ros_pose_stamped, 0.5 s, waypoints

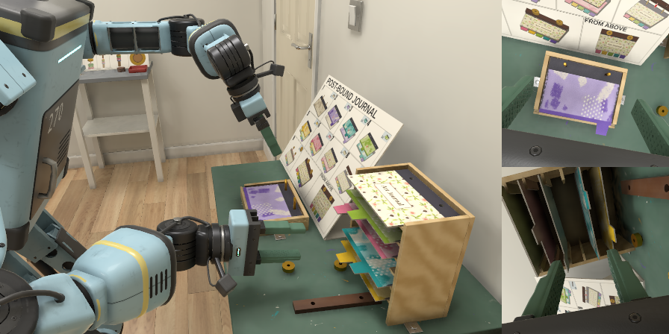R 539 -299 110, 99 0 -13, -13 0 -99, 48. L 548 -35 199, 41 0 -91, 0 -100 0, 110. Base. Camera 390 -822 543, 12 88 -46, 99 -16 -3
right_pose: {position: {x: 0.5389, y: -0.2989, z: 0.1102}, orientation: {x: -0.530, y: 0.533, z: -0.466, w: 0.466}}
right_gripper: {position: 0.0484}
left_pose: {position: {x: 0.5478, y: -0.0349, z: 0.1990}, orientation: {x: -0.978, y: 0.002, z: -0.207, w: 0.000}}
left_gripper: {position: 0.1100}
base: {forward: 0.0000, left: 0.0000, turn_left: 0.000}

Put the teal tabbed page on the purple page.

right_pose: {position: {x: 0.5840, y: -0.3532, z: 0.1132}, orientation: {x: -0.529, y: 0.536, z: -0.463, w: 0.467}}
left_pose: {position: {x: 0.5478, y: -0.0348, z: 0.1989}, orientation: {x: -0.978, y: 0.002, z: -0.207, w: 0.000}}
base: {forward: 0.0001, left: -0.0002, turn_left: 0.000}
